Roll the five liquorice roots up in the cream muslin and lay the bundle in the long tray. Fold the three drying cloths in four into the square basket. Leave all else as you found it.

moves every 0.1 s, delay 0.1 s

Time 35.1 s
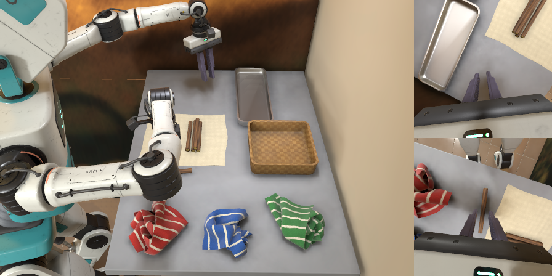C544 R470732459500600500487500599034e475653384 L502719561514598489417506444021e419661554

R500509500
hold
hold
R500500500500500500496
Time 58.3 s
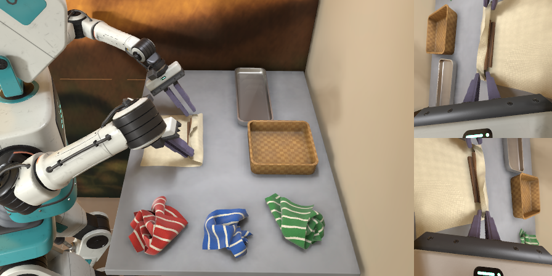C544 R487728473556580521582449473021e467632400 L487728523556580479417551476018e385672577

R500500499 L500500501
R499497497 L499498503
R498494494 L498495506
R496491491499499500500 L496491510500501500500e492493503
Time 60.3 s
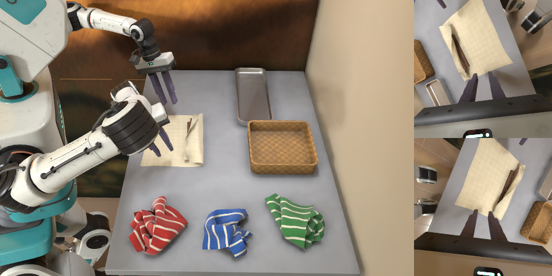C544 R467722470528594519590468528031e465627391 L467722528527594481410532531031e384665578

R484507503492487507500 L484506498507513506500
R485507503492488506500 L485507498507512506500
R485507503493488506500 L486508499508511506500
R486508502494489506500 L486508499507511506500
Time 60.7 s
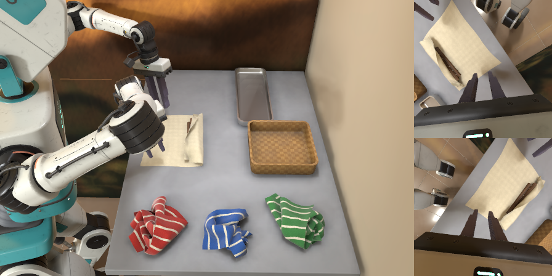C544 R459725472514598511584483551031e467632397 L460725527514598488417518552031e388664576

R488508502494489506500 L487507498506511506500
R489508503494490505500 L488508499506510506500e509495496
R489508502495491505500 L490508499505509505500
R491507501496493504500 L491506499504507504500
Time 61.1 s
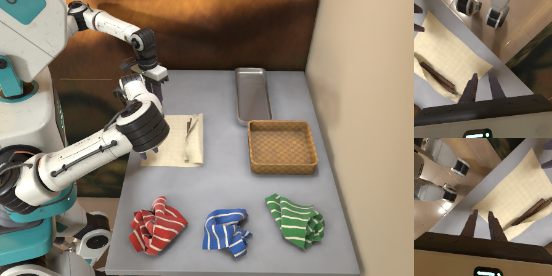C544 R455728472505600504577493563031e468635401 L455728527505600496424507565031e391663575

R493506501498495503500 L493505499503506504500
R496504501499497502500 L496505500
R499503500 L499504500
R500502500 L500502500
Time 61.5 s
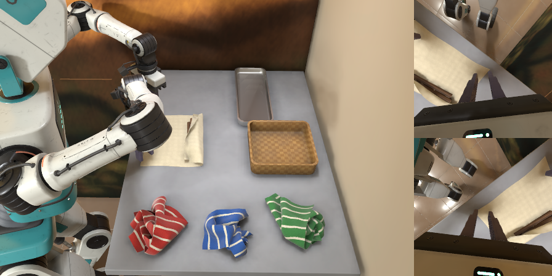C544 R452730473500600500572500570031e469638404 L452730527500600500430500572031e393662574

hold
hold
R500503498 L499503499
R500506496 L497506497
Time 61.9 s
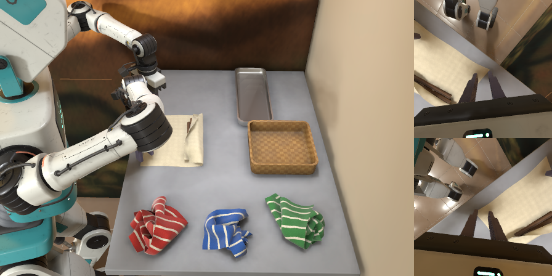C544 R452731473500600500572500570031e469639404 L452731527500600500430500571031e393663574

R500507496 L496508497
R500507496 L497508498
R500507498 L499507499
R501506499 L500505499
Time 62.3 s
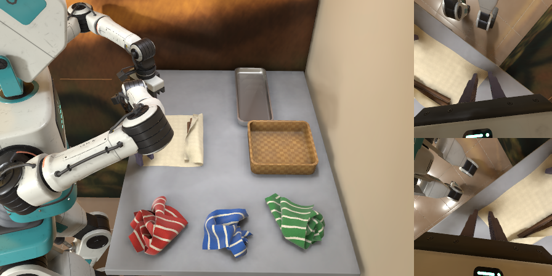C544 R451734471500600500572500570031e470640403 L450734526500600500430500571031e393664574

R500505500 L500504499
R500503500 L500503500
R500502500 L500503500
hold
R500502500500500500495 L500503500500500500495
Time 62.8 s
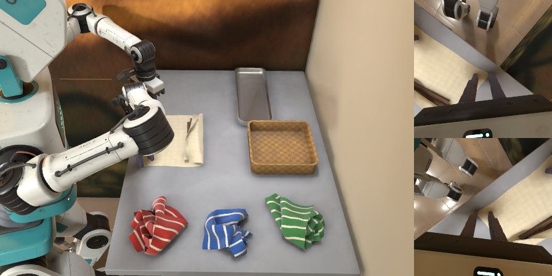C544 R452736471500600500572500570031e470641404 L450735525500600500430500571031e393665574

hold
hold
hold
hold
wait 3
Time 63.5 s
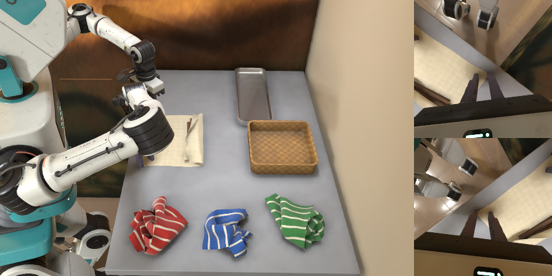C544 R452736471500600500572500570031e470641404 L450735525500600500430500571026e393665574

hold
hold
R500502500499500500496 L499503501500500501496
hold
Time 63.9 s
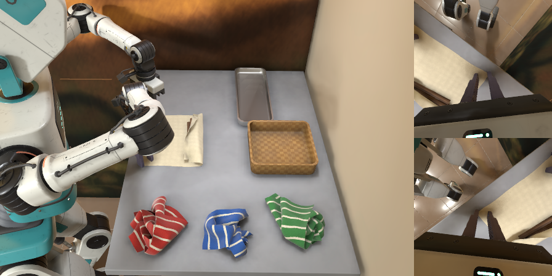C544 R452736471500600500572500570026e470641404 L450735525500600500430500571026e393665574

hold
L500503501500500500500
R500502499500500500496 L500503501500500500495
hold
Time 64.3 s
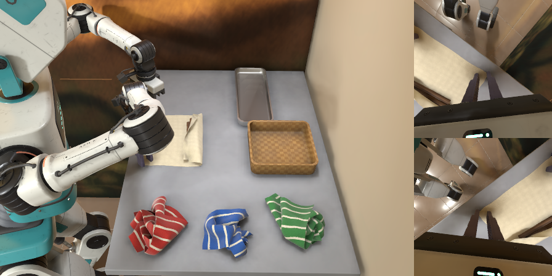C544 R452736471500600500572500570022e470641404 L450735525500600500430500571023e393665574

hold
R500502500500500501496 L499503500500500500496
L500503500
R501502500
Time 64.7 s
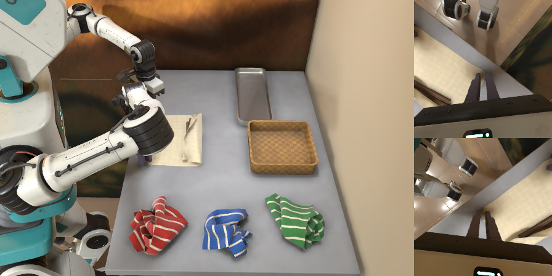C544 R452736471500600500572500570015e470641404 L450735525501600500430501571015e393665574

R501502500499500500496e498497503 L500503500500500501495
hold
R501502500 L500503500
hold
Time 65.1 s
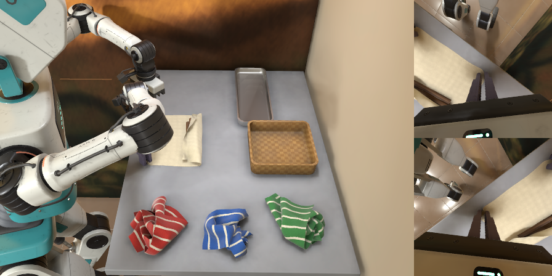C544 R452736471500600500572500570011e470640404 L451735525500600500430500571010e393665574

R500502500500500500497 L500503500500500500497
L501503500
R500502500 L501503500500500500504
hold
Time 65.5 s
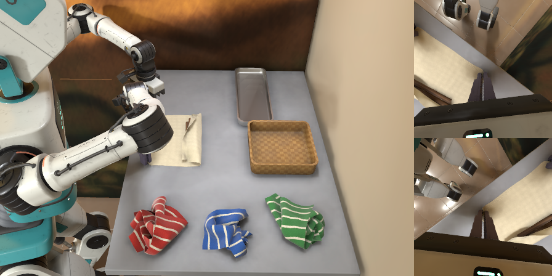C544 R452736472500600500572500570006e470640404 L451735525500600500430500571005e394665574

R501502499500500500495 L500503500500500500495
hold
R501502500
hold
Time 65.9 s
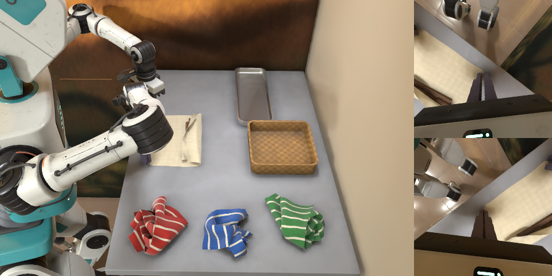C544 R452736472500600501572499570002e470640404 L451735525501600500430501572008e394665574

hold
hold
L500503500
hold
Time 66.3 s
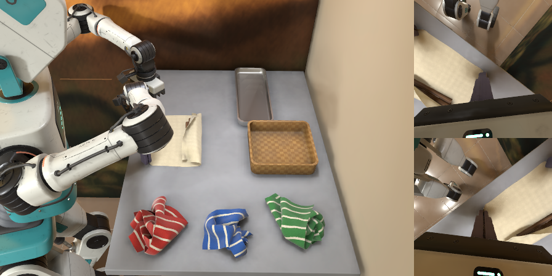C544 R452736472500600501572500570002e470640404 L451735525501600500430501572000e394665574

L501503500
R501502500
hold
hold
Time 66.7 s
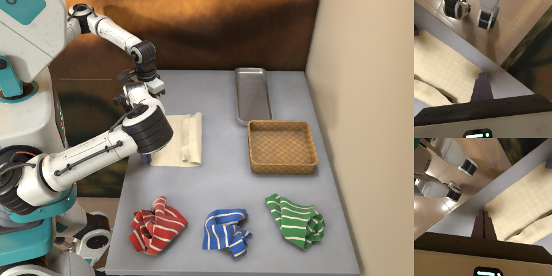C544 R452736472500600501572500570002e470640404 L451735525501600500430500571000e394665574

R501498500500501500500 L501498500499498501500
R502493500501503500500 L501494500498497501500
R502489500503504500500 L502489500498496500500
R501487500503504500500 L501487500498496500500
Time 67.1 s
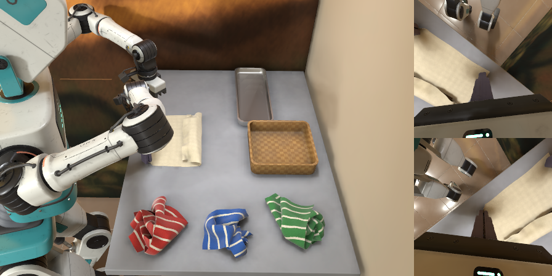C544 R453734472500600501573499568002e470640403 L451734525500600498428501570000e394665574

R501489500502504500500 L501488500497496500500
R501491500502503500500 L502491500498496500500
R500495500501502500500 L501495500499498500500
hold
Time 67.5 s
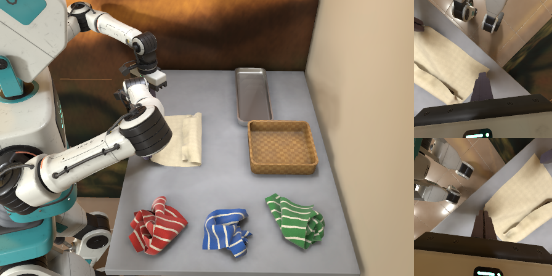C544 R453729472500600505577496564002e469637399 L452729525500600495424503565000e393663574

hold
hold
R500500500
L500501500500498500532
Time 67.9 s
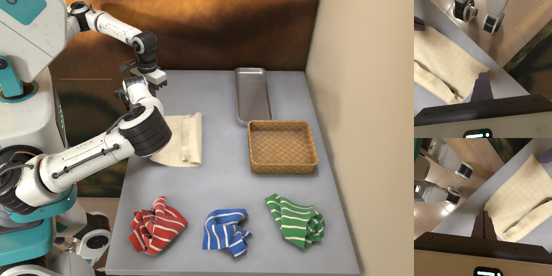C544 R453729472500600505577497563002e469637399 L452729525500600495424503565000e393663574

L500502500501494500500
L500503500501490501500
L499504499501488501500
L499504500501486500500
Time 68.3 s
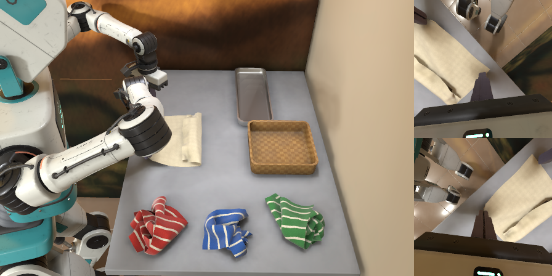C544 R453729472500600505577497563002e469637399 L452730525500600496417502556003e393663574

L499504500502485500500
L499504500502485501500
L500504499501486501500e502497499
L500504500501486500500
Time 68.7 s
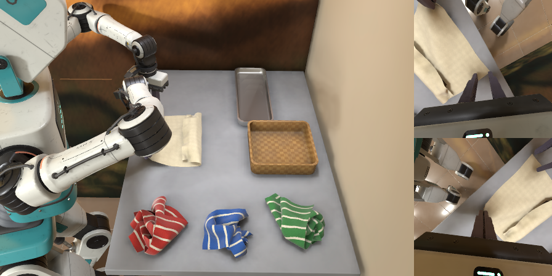C544 R453729472500600505577497563002e469637399 L452732524500600498407500537032e394663574

L499504500501487500500
L499505499501489500500
L500505499501491500500
L500504500501494500500
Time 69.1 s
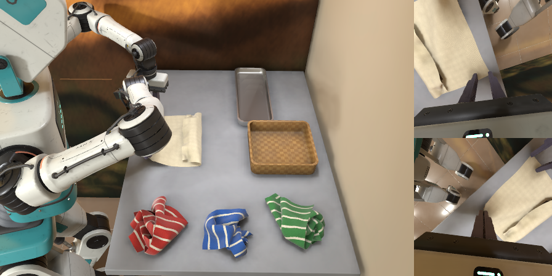C544 R453729472500600505577497563002e469637400 L451734524500600499402500519032e394663574

L500504500
L500505500
L500504500
L500503500
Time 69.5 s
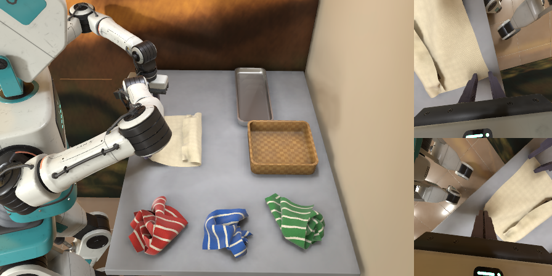C544 R453729472500600505577497563002e469637400 L451735524500600500401500515032e395664573

hold
hold
L500502500500500500495
hold
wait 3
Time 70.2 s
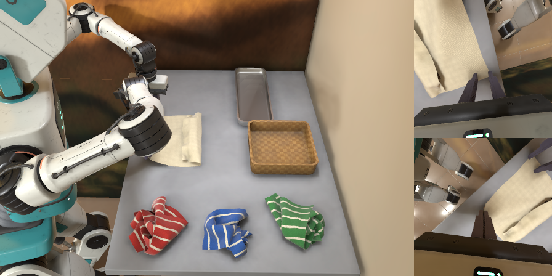C544 R453729472500600505577496563002e469637400 L451735524500600500401500515028e395664573

hold
L499502501500500501497
hold
hold
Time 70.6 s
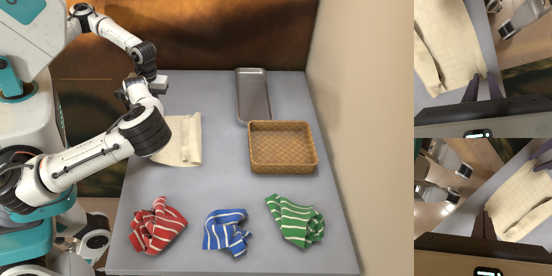C544 R453729472500600505577497563002e469637399 L451735524500600500401500515024e395664573

L499502500500500500495
hold
L500502500500500500496
hold
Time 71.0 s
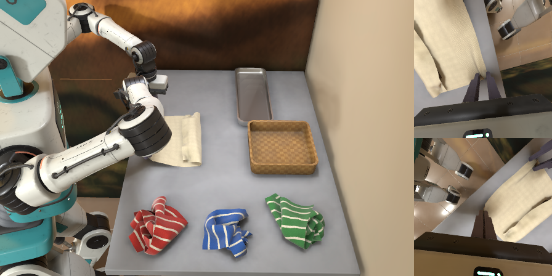C544 R453729472500600505577497563002e469637400 L451735524501600500401501515019e395664573

L501502501500500501496
L502502500
L502502500500500500497
hold
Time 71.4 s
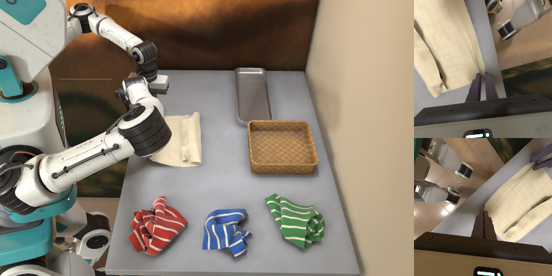C544 R453729472500600505577496563002e469637400 L452735524500600500401500515012e395664573

L501502500500500500495
L502502500
L502502500
hold
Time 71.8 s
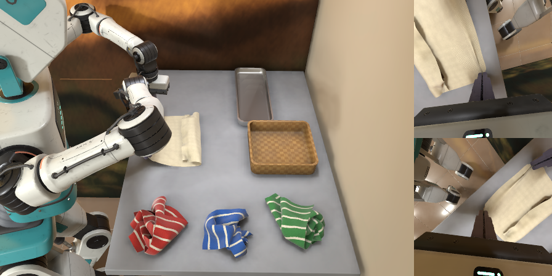C544 R453729472500600505577496563002e469637400 L453735524500600500401500515002e396664573

L502502500
hold
L502502500
hold
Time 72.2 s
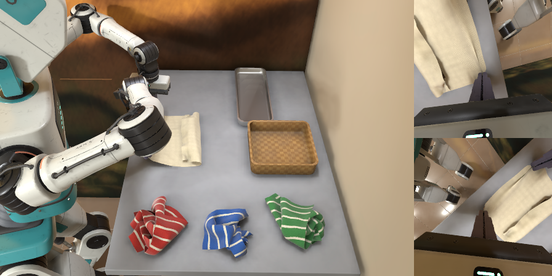C544 R453729472500600505577496563002e469637400 L453735524500600500401500515002e396664573

hold
hold
R501498500501502501500 L501497501499500500500
R502496500502505501500 L502492501498499500500
R502494500502506501500 L503486500497499500500
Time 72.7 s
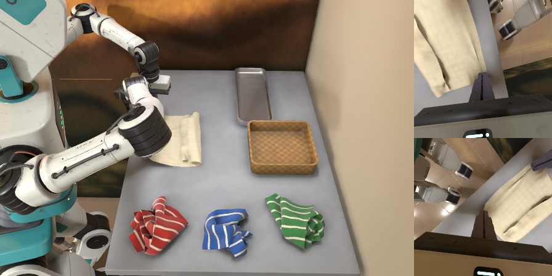C544 R454728472500600506579497562002e469637398 L454735524500600499401500515002e396664573

R502493500502506502500 L503484500497499500500
R503493501502507502500 L503483500497499500500
R504491501502507502500 L505483500497499500500
R506488500502507502500 L507481500496499500500
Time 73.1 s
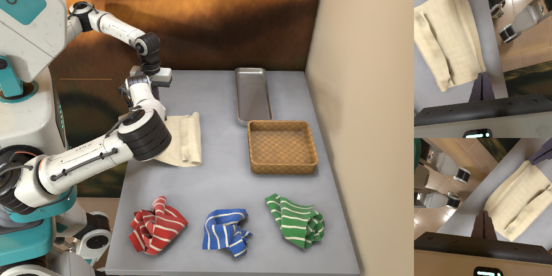C544 R455725472498600509585497553002e469636395 L455727524500600494401501513002e395662573

R510485500502508502500 L509480499496499500500
R514481500503509502500 L513479499496499500500
R516478500503509502500 L516480500497498500500
R518479500502509503500 L518481500497498499500e508490494
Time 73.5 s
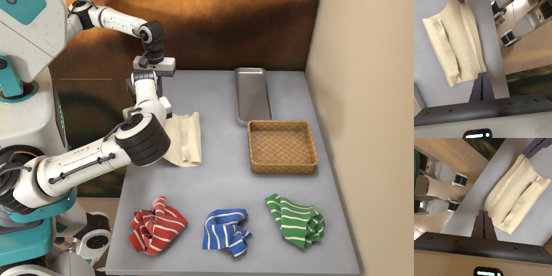C544 R459719472496599513590498544002e469635391 L459720524500599489401502511002e396660572

R520482500502509503500 L518483500497499499500
R521485500501509503500 L519485500497499500500
R521487500501509503500 L521487499497498500500
R522489500501510503500e499498497 L522489500497498500500
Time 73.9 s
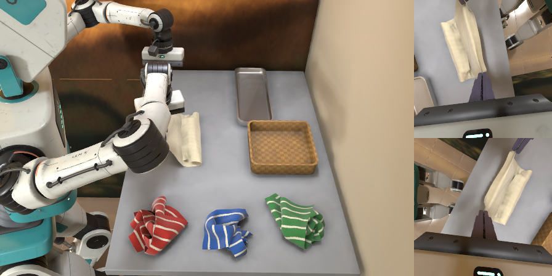C544 R467711472494598517595501531002e469635386 L467712524501599484400502509002e401657569

R524490500501510503500 L523490500
R525492500500510502500 L524492500499499499500
R525495500500510503500 L524495500499498499500
R524499501500509503500 L523499500
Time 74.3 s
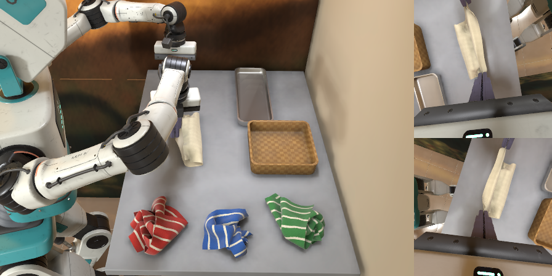C544 R478706472492598519599505516002e469635386 L477707523501598481400502507002e408655564

R524502500499509503500 L524502500500498500500
R525504500499510503500 L524504500
R524505500499510503500 L524505500501499499500
R523506501499509503500 L522506501501498499500
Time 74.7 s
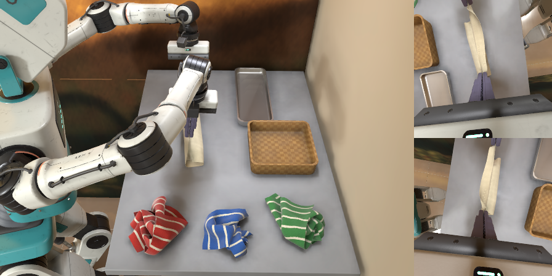C544 R490707472489597519599511500002e471639389 L489708523501598480400502504002e418655555

R521507501499509502500 L520507501
R520510500499509502500 L519510501501499499500
R519513500499508502500 L518513500501499499500
R517516500499508503500 L517516500501498500500
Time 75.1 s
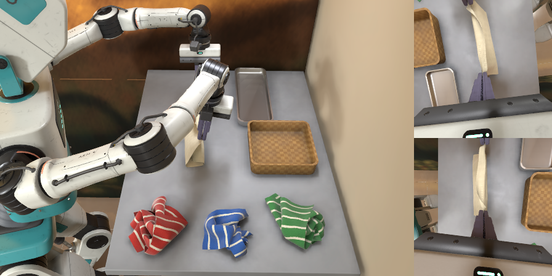C544 R498710472487597519598515488002e472642392 L497711524502598481400503502002e422657550

R515519501499508503500 L516518501
R513520501499507502500 L513519501500499499500
R510520500499507502500 L509519501500498499500
R507519500499507502500 L506519501
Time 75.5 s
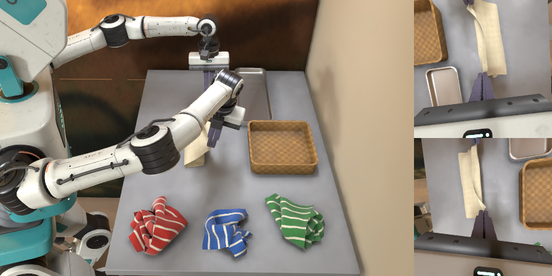C544 R505718472485597519595519477002e474648396 L503719524502598482400502500002e427660543

R505520501499506502500 L505518500
R503520500499506501500e502507504 L503518500501499499500
R502519500499505501500e501506503 L502518501
R502516500500504501500e502507504 L501516501500499500500
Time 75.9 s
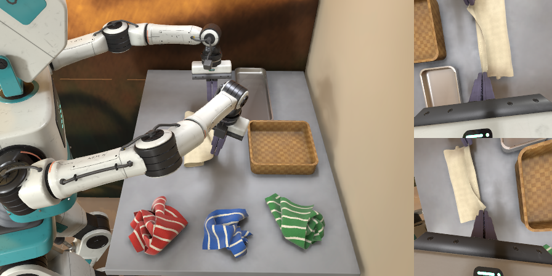C544 R507727472484597519592522467002e475652398 L506727524503598482400503499002e428664542

R502514500500504501500 L502513500
R501508500500502501500
R500502500 L500502500
hold
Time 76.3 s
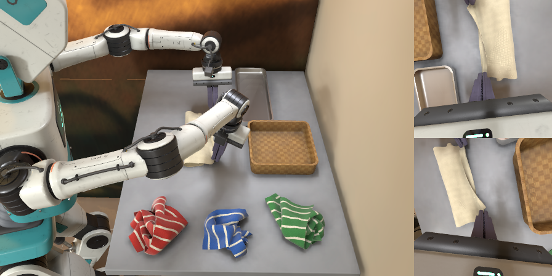C544 R508733472483597520590523462002e475655399 L506732524503598482400503498002e429667541

hold
R500500500499500499516 L500500500500500500516
R501500500499499499500 L501500500
R504499499499498499500 L504499500500500498500
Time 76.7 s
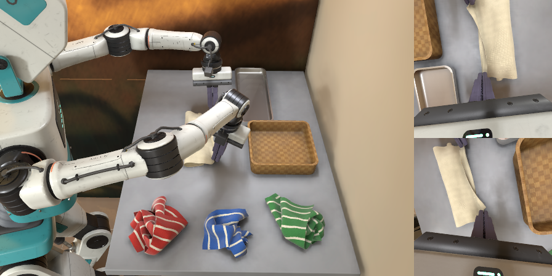C544 R508733472484597519590523462002e475655400 L506733524503598482400503498002e429667541

R508498498499498499500 L509499500500500495500
R509497497499498498500 L513499501500500493500
R508495496498498498500 L516499500500500491500
R505491493498498498500 L514498500500500492500
